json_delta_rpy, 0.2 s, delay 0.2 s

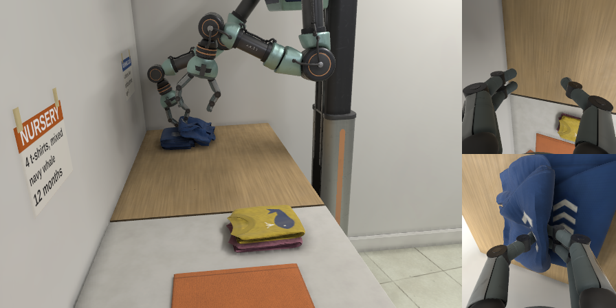R 461 -247 85, -39 0 -92, 92 0 -39, 3, tips 0 -10 143, 12 10 145, -12 10 145. L 397 220 264, 26 -14 -96, -97 1 -26, 71, tips 0 45 146, 12 -43 146, -12 -44 147. Base. Camera 383 1406 518, -7 -94 -33, -100 9 -4

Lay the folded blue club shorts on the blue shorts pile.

{"right": {"position": {"x": 10.5, "y": -0.3, "z": -0.9}, "rotation": {"roll": -0.2, "pitch": -1.8, "yaw": 0.0}, "grip": 0.00}, "left": {"grip": 0.57}}
